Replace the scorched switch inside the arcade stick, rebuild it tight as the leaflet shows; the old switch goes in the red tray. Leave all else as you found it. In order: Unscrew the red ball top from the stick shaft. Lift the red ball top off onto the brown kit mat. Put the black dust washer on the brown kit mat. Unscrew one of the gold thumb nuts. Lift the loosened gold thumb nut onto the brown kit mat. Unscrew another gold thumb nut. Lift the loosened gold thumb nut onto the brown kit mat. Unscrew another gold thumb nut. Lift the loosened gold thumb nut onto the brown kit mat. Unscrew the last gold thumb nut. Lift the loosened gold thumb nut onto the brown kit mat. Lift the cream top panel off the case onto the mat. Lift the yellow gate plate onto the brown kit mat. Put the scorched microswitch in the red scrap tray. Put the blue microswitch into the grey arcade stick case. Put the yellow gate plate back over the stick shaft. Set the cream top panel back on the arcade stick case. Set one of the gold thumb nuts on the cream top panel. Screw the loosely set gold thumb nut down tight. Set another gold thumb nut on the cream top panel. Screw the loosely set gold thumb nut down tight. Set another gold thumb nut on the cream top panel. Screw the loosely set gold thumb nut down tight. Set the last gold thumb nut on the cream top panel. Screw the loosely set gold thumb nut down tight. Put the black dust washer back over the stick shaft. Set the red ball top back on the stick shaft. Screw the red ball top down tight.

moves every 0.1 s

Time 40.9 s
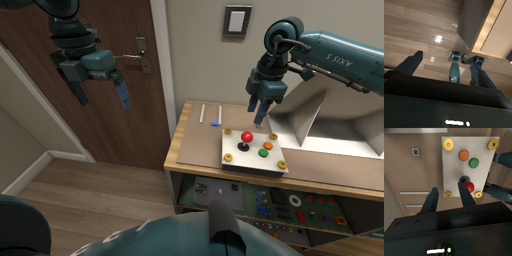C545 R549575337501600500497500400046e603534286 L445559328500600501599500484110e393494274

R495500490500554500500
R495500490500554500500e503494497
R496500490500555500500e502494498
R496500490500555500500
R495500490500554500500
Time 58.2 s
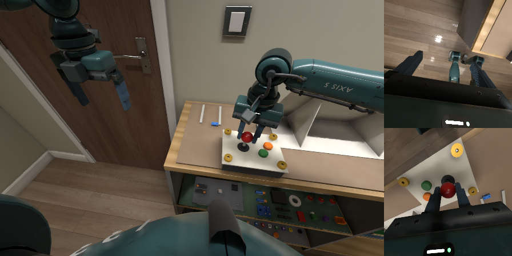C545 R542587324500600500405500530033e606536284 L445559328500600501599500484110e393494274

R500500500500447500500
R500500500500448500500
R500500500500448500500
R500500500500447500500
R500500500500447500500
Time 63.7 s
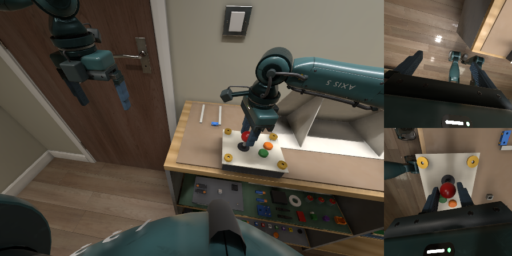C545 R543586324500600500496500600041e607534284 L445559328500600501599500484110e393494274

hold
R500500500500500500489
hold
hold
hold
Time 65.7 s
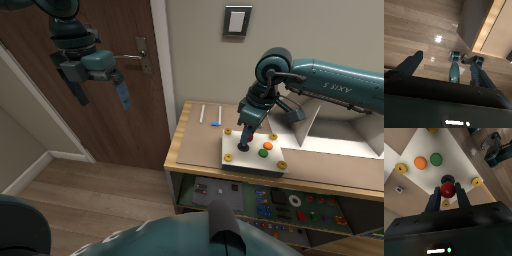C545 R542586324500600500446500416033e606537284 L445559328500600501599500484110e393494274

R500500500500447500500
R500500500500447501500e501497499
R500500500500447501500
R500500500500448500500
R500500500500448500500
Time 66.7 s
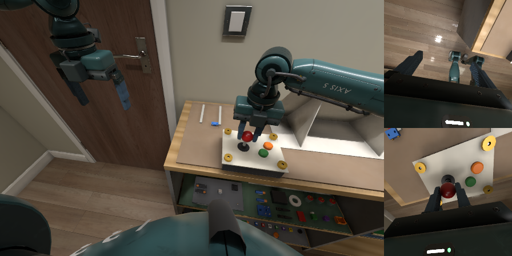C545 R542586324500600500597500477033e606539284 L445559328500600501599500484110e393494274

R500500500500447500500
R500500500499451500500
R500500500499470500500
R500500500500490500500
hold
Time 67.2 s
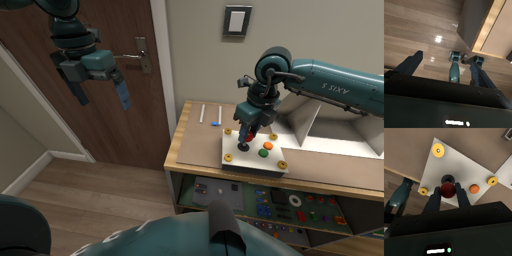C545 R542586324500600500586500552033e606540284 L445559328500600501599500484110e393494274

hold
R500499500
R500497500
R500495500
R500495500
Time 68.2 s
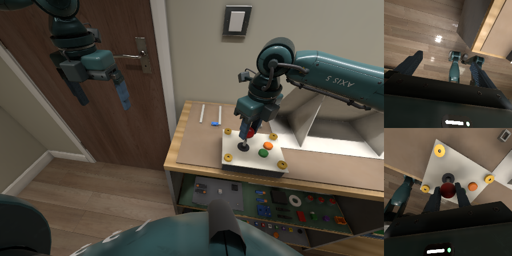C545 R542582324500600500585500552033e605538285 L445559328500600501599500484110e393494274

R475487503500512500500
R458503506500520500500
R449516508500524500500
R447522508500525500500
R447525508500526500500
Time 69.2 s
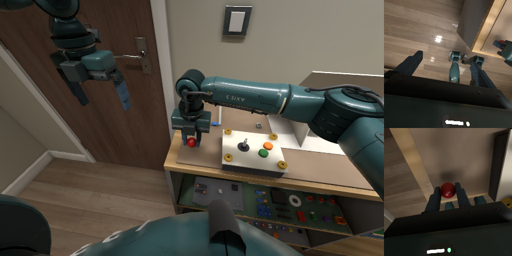C545 R500602330501600500599499485033e569544300 L445559328500600501599500484110e393494274

R500522500
R500513500
R500506500
R501502500500500500514
R501501500500500500513
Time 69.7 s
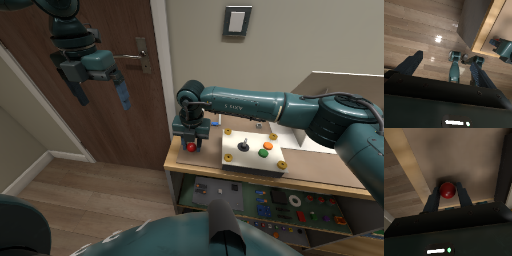C545 R500607330500600500599500485043e569548299 L445559328500600501599500484110e393494274

hold
hold
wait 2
R500487500
R501474500
R510467499
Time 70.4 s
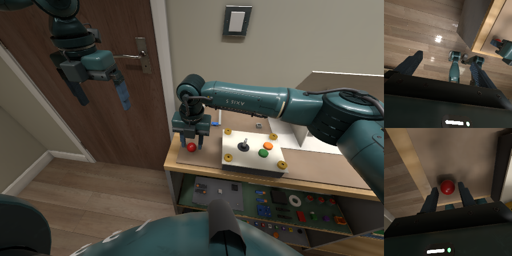C545 R501601330500600500599500485046e570545299 L445559328500600501599500484110e393494274

R523467497500500500484
R536470495
R546473493
R551476492499500500500
R551476492
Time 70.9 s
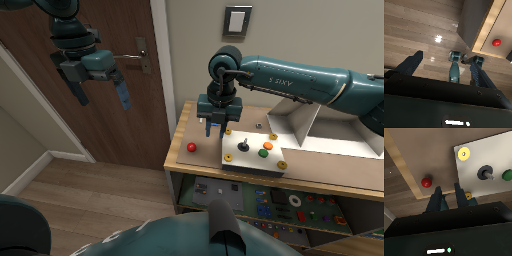C545 R521585327500600500599500485030e589537294 L445559328500600501599500484110e393494274

R551478493
R548484493
R534506495
R518526497
R507531499
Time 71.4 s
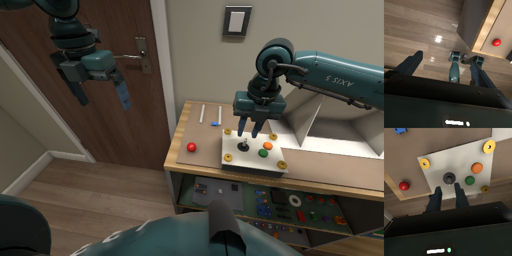C545 R542584324500600500599500485030e606538285 L445559328500600501599500484110e393494274

R502525500
R500515500
R499505500
hold
hold
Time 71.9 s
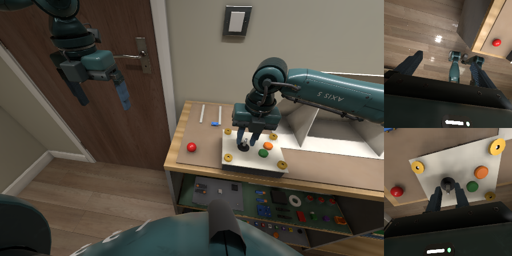C545 R542591324500600500599500485030e606541284 L445559328500600501599500484110e393494274

R500506500
R500511500
R500510500
R500507500
hold
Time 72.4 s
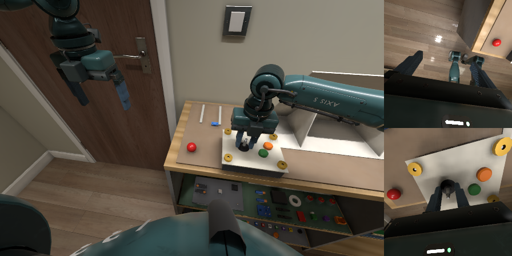C545 R542595324500600500599500485030e606543284 L445559328500600501599500484110e393494274

hold
R500499500500500500485
hold
R500500500
hold
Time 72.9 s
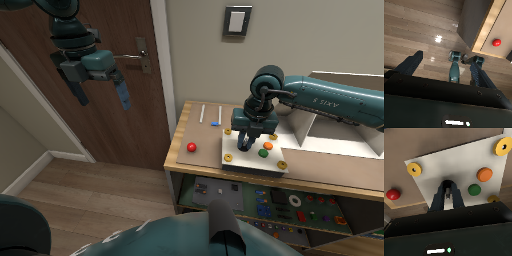C545 R542595324500600500599500485017e606543284 L445559328500600501599500484110e393494274

R500500500500500500496
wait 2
R500490500
R500480500
R499475500
R499474501
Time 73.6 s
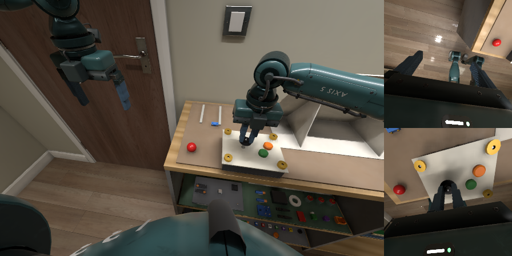C545 R542587324500600500599500485017e606540284 L445559328500600501599500484110e393494274

R497474503e495484503
R492477508
R480489520
R467504531
R461514537
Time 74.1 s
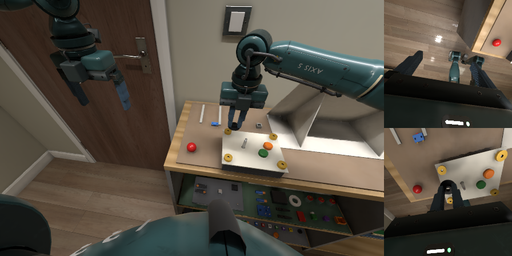C545 R531581334500600499599500485017e596535291 L445559328500600501599500484110e393494274

R461519538
R466524532
R474528525
R486532514
R496533505
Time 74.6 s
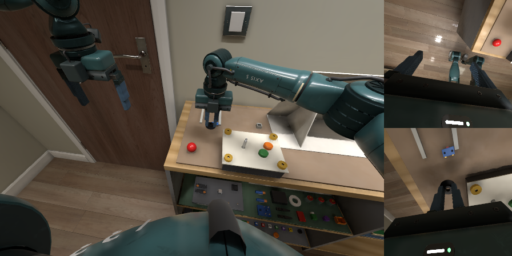C545 R517595347500600499599500485017e575541299 L445559328500600501599500484110e393494274

R500532500
R501529500
R500522500
R500514500
R500506500
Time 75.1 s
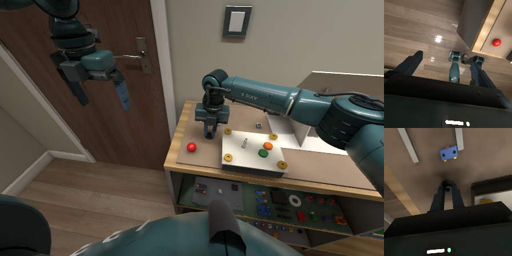C545 R518607347500600500599500485017e575548298 L445559328500600501599500484110e393494274

R500502500500500500515
R500501499500500500513
hold
hold
hold
hold
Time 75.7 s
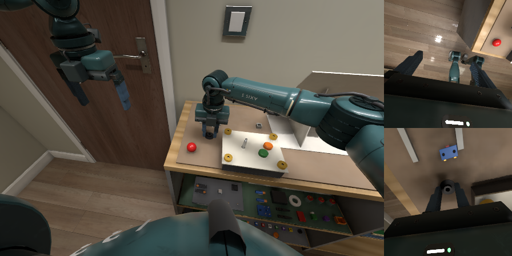C545 R518607347500600500599500485030e575548298 L445559328500600501599500484110e393494274

R500487501
R500474501
R500464500
R501461499500501500500
R503458498500506500500
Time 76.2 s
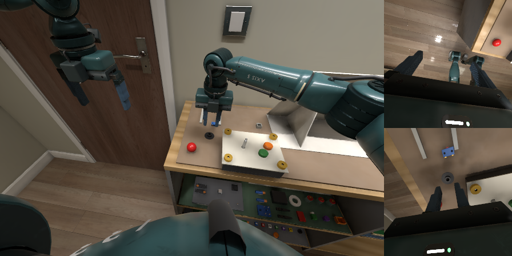C545 R518593347500600500599500484030e576541298 L445559328500600501599500484110e393494274

R507461495500515500503
R514475488500530500500
R520490482500543500500
R523497480499549500500
R523499480499551500500
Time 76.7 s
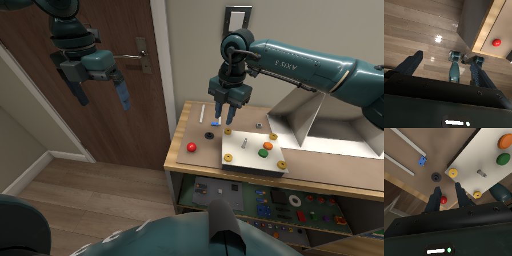C545 R527581339500600500564500423033e587535295 L445559328500600501599500484110e393494274

R523500480499551500500
R523501480500551499500
R523501480500551499500
R523500480499551500500e527496483
R523500480499551500500
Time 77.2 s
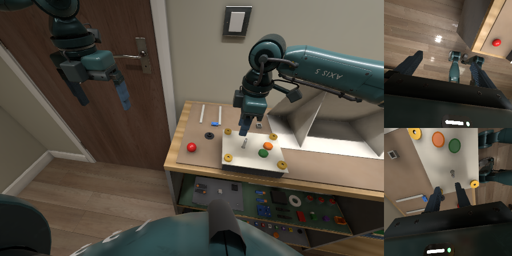C545 R540581328500600500472500404033e602535287 L445559328500600501599500484110e393495274

R523500480499551500500
R523500480499551500500
R523500480500551499500
R524500479500551499500
R523500480499551500500
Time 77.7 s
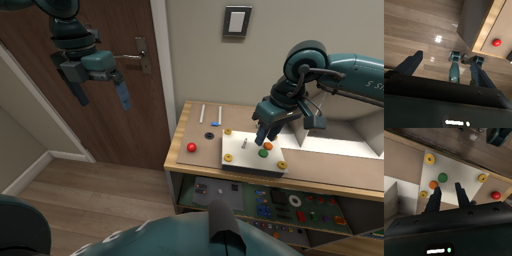C545 R554582317500600501405500469033e615534276 L445559328500600501599500484110e393495274

R523500480499551500500e520497476
R523501480499550499500e519495475
R522507481500548499500
R519514483500543500500
R511520490499526500500
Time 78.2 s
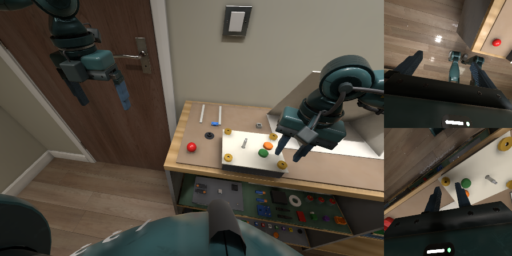C545 R565586307500600501415499552033e625534263 L445559328500600501599500484110e393494274

R504522496499509500500
R501515499
R500505500
hold
hold
R500502500500493500503
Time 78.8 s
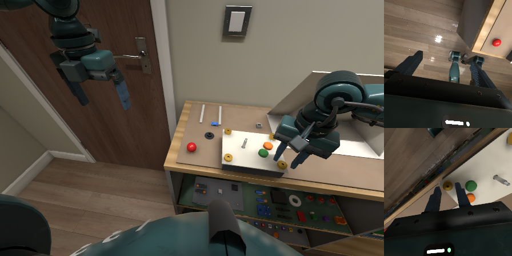C545 R565591307500600500417500555033e626537261 L445559328500600501599500484110e393494274

R500505500500486500500
R500509500500488500496
R501510500500493500500
R501508500
R500505500500499500500
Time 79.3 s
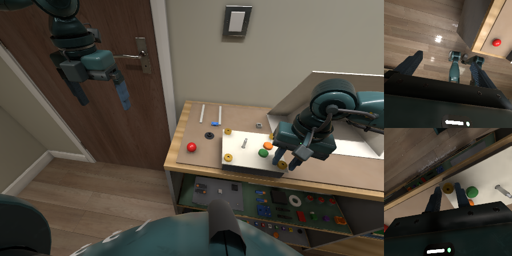C545 R566595307500600500409500541032e626539261 L445559328500600501599500484110e393494274

hold
hold
R500500500500500500482
hold
hold
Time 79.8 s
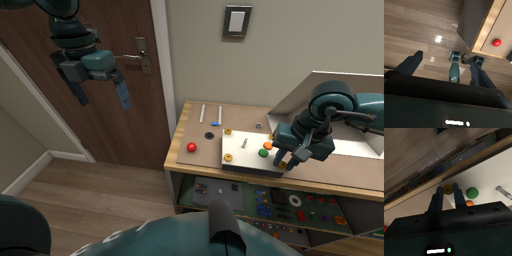C545 R566595307500600500408500540023e626539262 L445559328500600501599500484110e393494274

hold
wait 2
R500500500500478500500
R500500500500455500500
R500500500500448501500e501499499
R500500500500448501500
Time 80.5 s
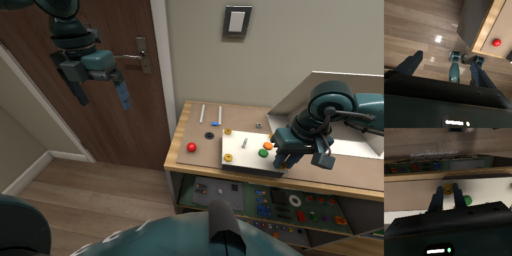C545 R566596307500600500400500498023e626539262 L445559328500600501599500484110e393494274

R500500500500448501500
R500500500500447501500
R500500500500447501500e500497499
R500500500500448501500
R500500500500448500500
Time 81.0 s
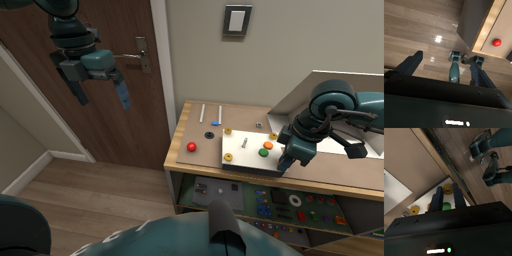C545 R566595307500600500448500415023e626538262 L445559328500600501599500484110e393494274

R500500500500447500500
R500500500500447501500
R500500500500447501500e501500499
R500500500500448501500
R500500500501447500500
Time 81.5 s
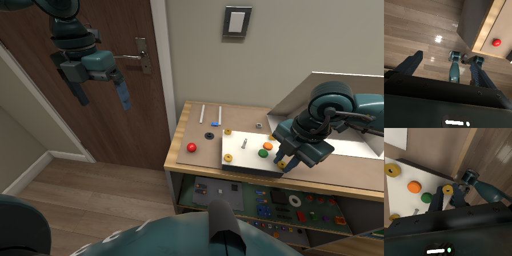C545 R566596307500600500544500410022e626540262 L445559328500600501599500484110e393494274

R500500500501447501500
R500500500500448501500e500498499
R500500500500448500500
R500500500500447500500
R500500500500447501500
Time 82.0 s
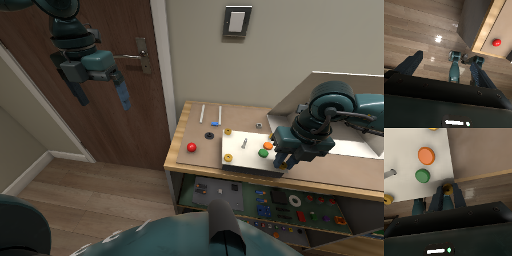C545 R566596307500600500600500499022e626540262 L445559328500600501599500484110e393494274

R500500500500451501500
R500500500500470500500
R500500500500490500500
hold
hold
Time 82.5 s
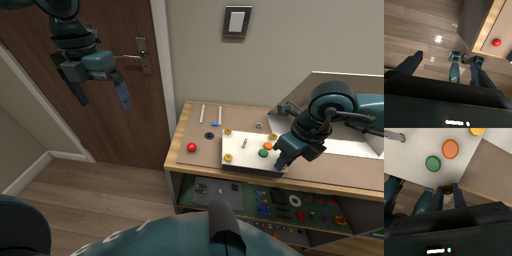C545 R566596307500600500590500544022e626540261 L445559328500600501599500484110e393494274

R500500500500500500515
R500500500500500500509e500497500
Re501496499
hold
R500500500500512500500
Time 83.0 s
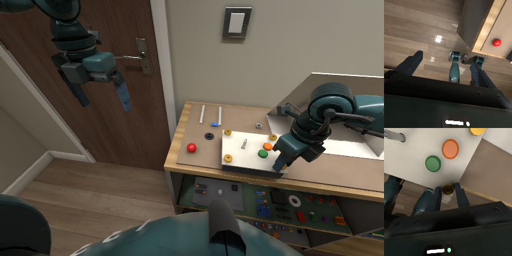C545 R566596307500600500590500545031e626540261 L445560328500600501599500484110e393495274

R500500500500533500500
R500500500500548500500
R500500500500552500500
R500500500500553500500e500498500 Le500501500
R500500500499553500500
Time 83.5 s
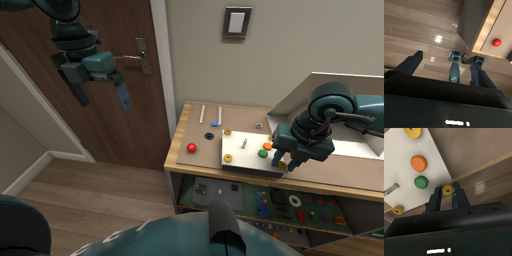C545 R566596307500600500589500454031e626540261 L445560328500600501599500484110e393495274

R500500500500553500500
R500500500500552499500
R500500500500552500500e499497500
R500500500500553500500
R500499500500553500500
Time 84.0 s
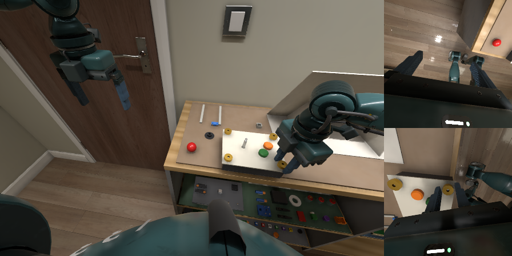C545 R566595307500600500508500400031e626539261 L445559328500600501599500484110e393495274

R500500500500552500500
R500500500500552499500
R500500500500553499500e498498502
R500500500500553500500
R500500500500553500500
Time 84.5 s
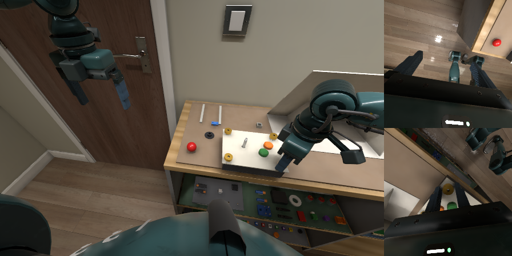C545 R566595307500600500420500439031e626538261 L445558328500600501599500484110e393494273

R500500500500552500500
R500500500500552500500e500499500
R500500500500553500500
R500501500500553499500
R500501500499552499500e499498501 Le500502500
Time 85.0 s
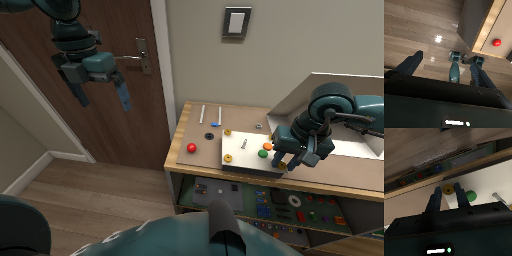C545 R566596307500600500406500535031e626540261 L445560328500600501599500484110e393495274

R500499500500552500500
R500499500500553500500
R500500500500553500500
R500500500500553499500
R500500500499553499500e499497501 Le500501500
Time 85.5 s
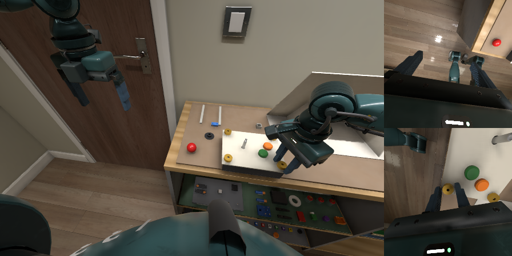C545 R566596306500600500480500598031e626540261 L445559328500600501599500484110e393495274

R500500500500540500500
R500500500500519500500
R500500500
hold
R500500500500499500489
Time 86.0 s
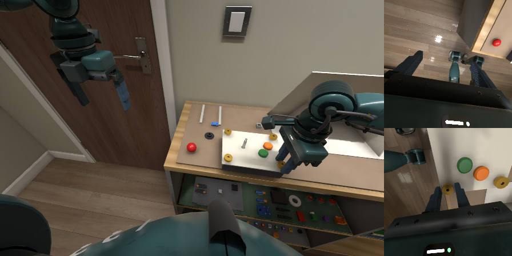C545 R566595307500600500506500600031e626539261 L445559328500600501599500484110e393495274

hold
R500500500500500500500
hold
R500500500500488500500
R500500500500467500494
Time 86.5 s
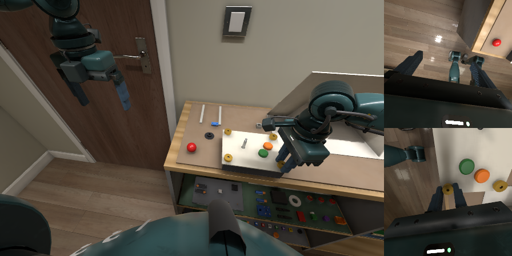C545 R566595307500600500492500600024e626539262 L445559328500600501599500484110e393495274

R500500500500452501500
R500500500500448501500
R500500500500448500500e499498501
R500500500501447500500
R500500500501447501500
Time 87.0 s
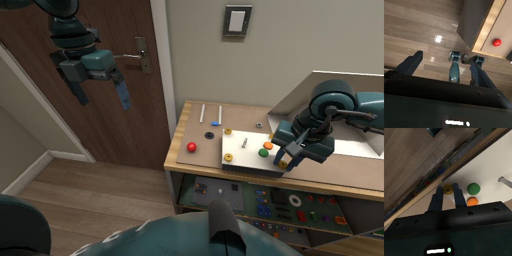C545 R566595307500600500412500547024e626538262 L445559328500600501599500484110e393495274

R500500500500447501500
R500500500500447501500e500499500
R500500500500448501500
R500500500500448501500
R500500500500447501500
